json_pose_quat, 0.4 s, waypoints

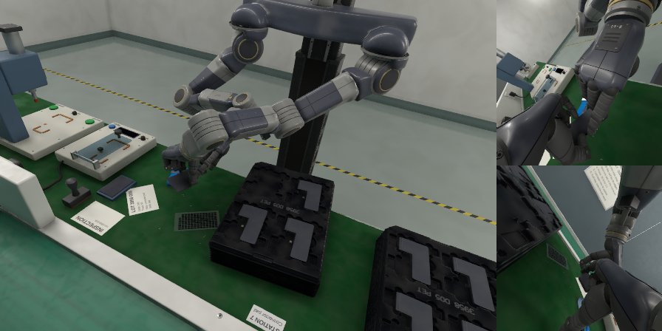R 444 -141 50, 46 -26 -85, 89 17 43, 72, tips 15 -12 123, 15 106 123, 6 44 74, -10 40 66, -22 39 59. L 512 -163 59, 6 -5 -100, 42 91 -1, 19, tips 17 -23 107, 17 -69 108, 6 -45 63, -10 -43 56, -22 -41 51. Camera 992 221 563, -74 -31 -60, -44 89 9
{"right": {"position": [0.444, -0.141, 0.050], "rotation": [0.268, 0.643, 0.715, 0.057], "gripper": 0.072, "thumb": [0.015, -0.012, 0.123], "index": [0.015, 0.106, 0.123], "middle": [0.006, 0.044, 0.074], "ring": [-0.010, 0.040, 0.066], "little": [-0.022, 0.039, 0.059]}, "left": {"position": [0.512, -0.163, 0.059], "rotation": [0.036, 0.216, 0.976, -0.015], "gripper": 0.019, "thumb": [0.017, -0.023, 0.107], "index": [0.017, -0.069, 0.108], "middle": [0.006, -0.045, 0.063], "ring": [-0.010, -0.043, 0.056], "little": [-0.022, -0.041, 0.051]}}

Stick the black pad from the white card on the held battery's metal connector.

{"right": {"position": [0.445, -0.139, 0.049], "index": [0.015, 0.105, 0.123], "middle": [0.006, 0.043, 0.074]}, "left": {"gripper": 0.004, "thumb": [0.017, -0.030, 0.104], "index": [0.018, -0.061, 0.105], "middle": [0.006, -0.045, 0.064]}}
